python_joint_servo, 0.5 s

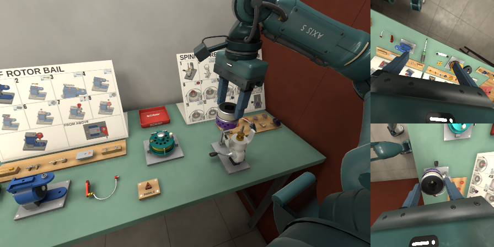R joints 111 70 -82 119 -69 111 -34, 347 -303 232, 0 0 -100, 100 -6 0, 59. L joints -9 132 29 91 133 -102 20, 379 366 354, 0 0 -100, 0 100 0, 110. Torso joints 303. Base. Head -29 38. Camera 105 -41 444, 69 -38 -62, -48 -88 0
right.servo_j([1.945, 1.226, -1.427, 2.071, -1.204, 1.929, -0.586])
right.gripper.move(0.059)
left.servo_j([-0.158, 2.302, 0.507, 1.593, 2.317, -1.777, 0.356])
left.gripper.move(0.110)
torso.move(0.303)
base.move(0.000, 0.000, 0.000)
head.move(-0.504, 0.667)

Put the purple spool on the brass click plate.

right.servo_j([1.927, 1.442, -1.395, 2.048, -1.267, 2.014, -0.746])
right.gripper.move(0.049)
